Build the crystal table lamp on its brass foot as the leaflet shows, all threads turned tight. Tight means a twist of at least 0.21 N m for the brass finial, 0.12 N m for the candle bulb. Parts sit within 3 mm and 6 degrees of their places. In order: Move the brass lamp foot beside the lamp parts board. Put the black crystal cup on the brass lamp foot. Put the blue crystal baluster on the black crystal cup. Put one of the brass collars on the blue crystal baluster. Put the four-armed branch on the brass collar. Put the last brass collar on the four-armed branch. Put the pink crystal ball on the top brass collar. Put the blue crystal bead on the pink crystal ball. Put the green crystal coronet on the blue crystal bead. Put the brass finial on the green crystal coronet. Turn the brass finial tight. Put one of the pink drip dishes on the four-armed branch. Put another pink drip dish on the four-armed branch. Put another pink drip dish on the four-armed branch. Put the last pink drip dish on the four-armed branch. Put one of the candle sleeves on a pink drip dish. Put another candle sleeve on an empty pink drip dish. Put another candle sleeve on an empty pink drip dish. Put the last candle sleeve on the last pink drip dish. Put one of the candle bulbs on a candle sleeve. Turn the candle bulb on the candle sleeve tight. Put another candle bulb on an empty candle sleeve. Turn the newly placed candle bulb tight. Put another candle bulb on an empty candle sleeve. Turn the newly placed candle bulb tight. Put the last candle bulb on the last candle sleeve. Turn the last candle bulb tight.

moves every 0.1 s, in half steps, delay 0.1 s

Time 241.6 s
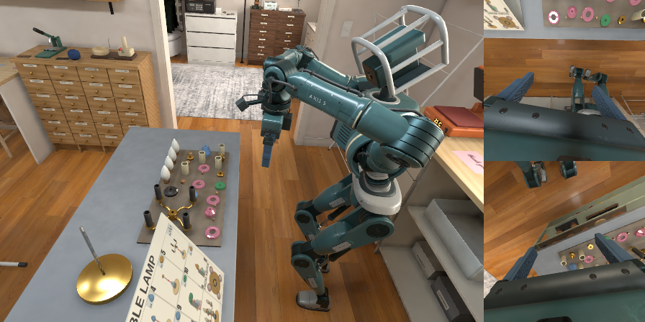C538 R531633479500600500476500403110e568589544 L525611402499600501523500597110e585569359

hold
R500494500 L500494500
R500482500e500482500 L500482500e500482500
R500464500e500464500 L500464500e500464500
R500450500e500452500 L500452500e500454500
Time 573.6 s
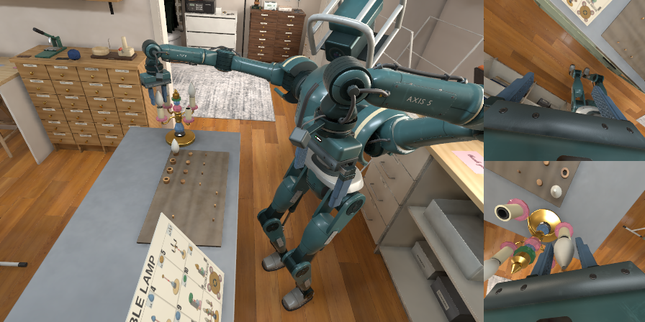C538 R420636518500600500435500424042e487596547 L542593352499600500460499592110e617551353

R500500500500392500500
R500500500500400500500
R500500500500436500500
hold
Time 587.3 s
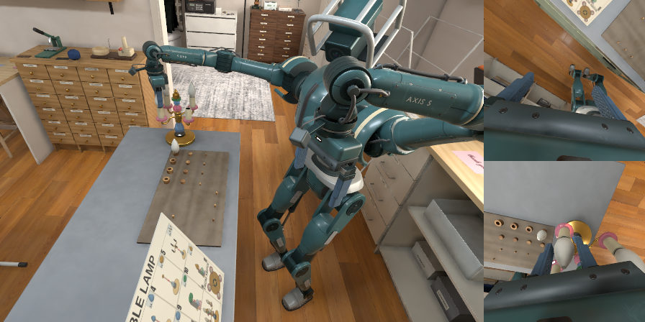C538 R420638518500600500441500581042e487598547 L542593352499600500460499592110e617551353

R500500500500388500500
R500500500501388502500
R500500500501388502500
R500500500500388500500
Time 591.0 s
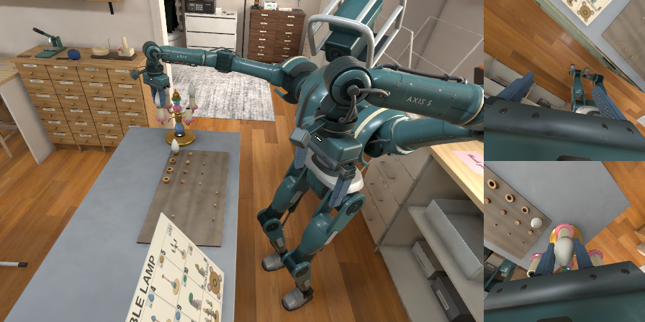C538 R420638518500600500433500574033e487598547 L542593352499600500460499592110e617551353

R500500500500606500500
R500500500500608500500
R500500500499606498500
R500500500499608498500e499496498
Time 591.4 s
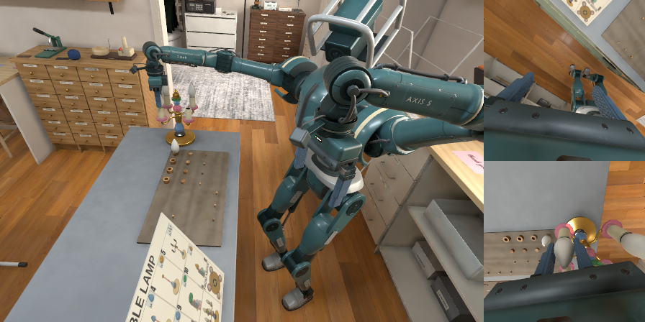C538 R420638518500600500504500600033e487598547 L542593352499600500460499592110e617551353

R500500500499608498500
R500500500500608500500
R500500500500608500500
R500500500500608500500
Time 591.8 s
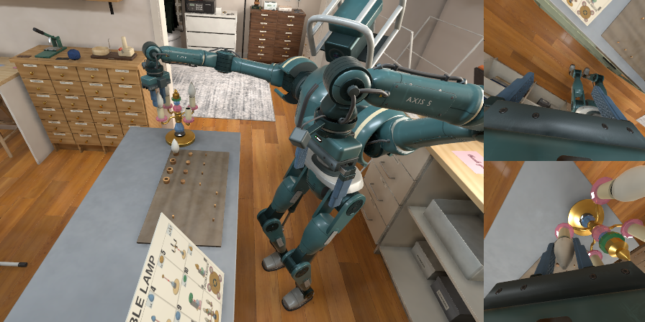C538 R420638518500600500573500568033e487598547 L542593352499600500460499592110e616552353

R500500500500606500500
R500500500500606500500
R500500500500608500500
R500500500499608498500
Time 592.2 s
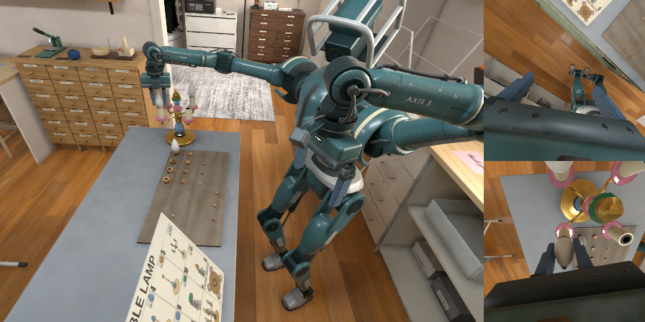C538 R420638518500600500600500497033e487599547 L542593352499600500460499592110e616552353

R500500500499600498500
R500500500500564500500
R500500500500526500500
hold
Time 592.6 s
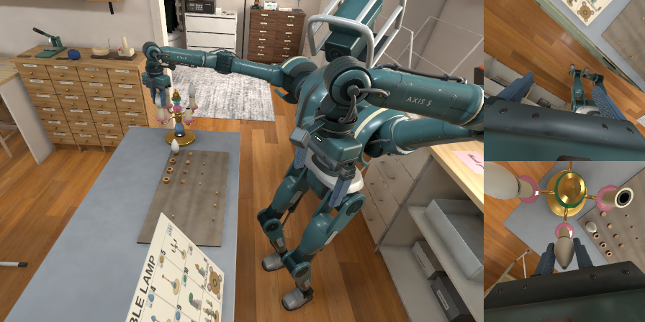C538 R420638518500600500588500452034e487599546 L542593352499600500460499592110e617552353

hold
R500500500500502500510
hold
hold
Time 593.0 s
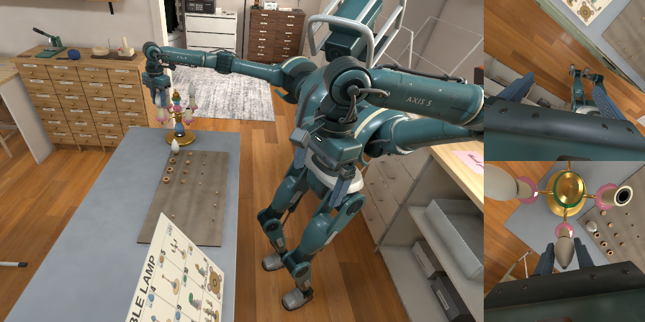C538 R420638518500600500587500451044e487599547 L542593352499600500460499592110e616552353

hold
R500498500
R500492500
R500482500
R500462500
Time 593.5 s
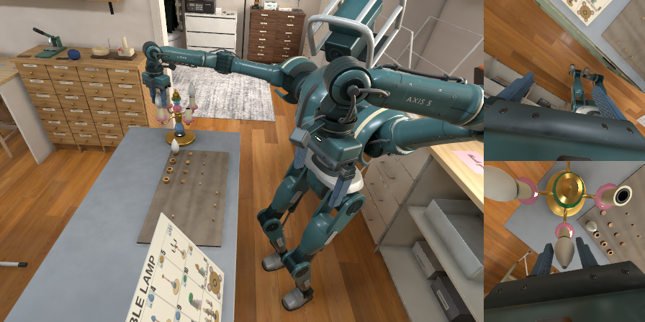C538 R420637518500600500587500451044e487598546 L542593352499600500460499592110e616552353

R500448497500498500500
R501444489500488500500
R502450480500476500503
R504466476500468500500
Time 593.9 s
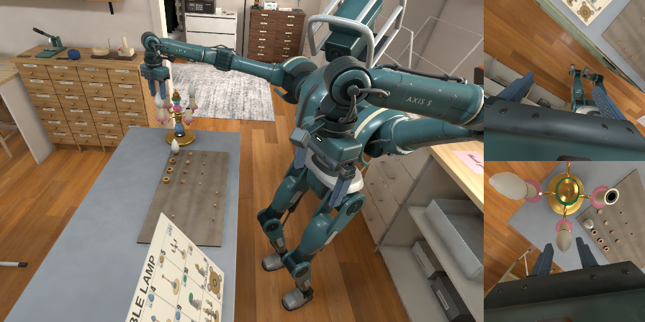C538 R420627516500600500590500456044e486593543 L542593352499600500460499592110e617552353

R508486472502462499500
R516508469502460499500
R520524468500460500500
R526552468500462500500
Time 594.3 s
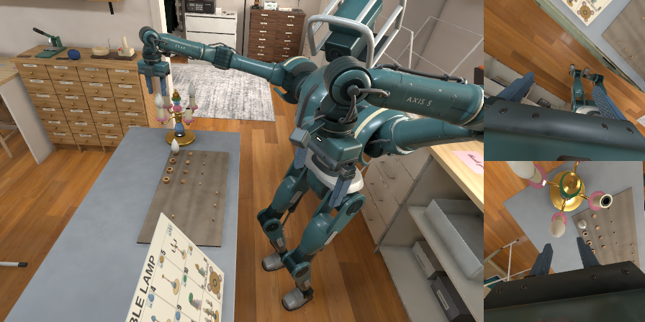C538 R422625510500600500598500482047e486594542 L542593352499600500460499592110e616552353

R528576469500464500500
R533592470500466500500e509540529
R534598472498468501500e513538531
R532598476500472500500e511536522
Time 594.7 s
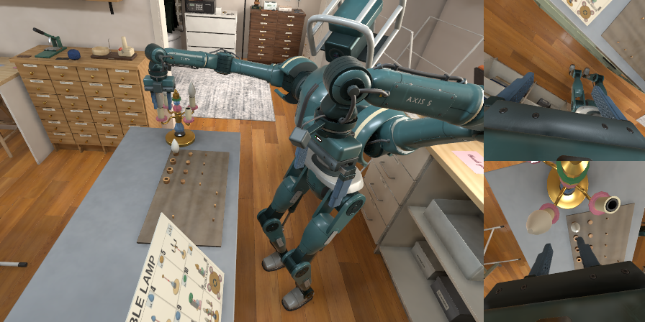C538 R428641503500600501600500509047e488602548 L542593352499600500460499592110e617551353

R531594477499476498500
R524576482499482498500
R521562488500486500500
R514542491500490500500
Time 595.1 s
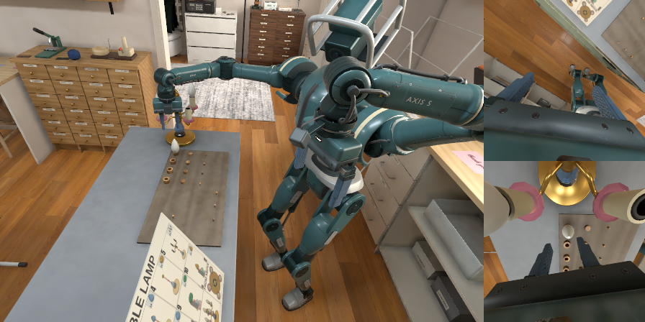C538 R434659499500600500597500525047e489608550 L542593352499600500460499592110e617552353

R509526495500494500500
hold
hold
R500500500
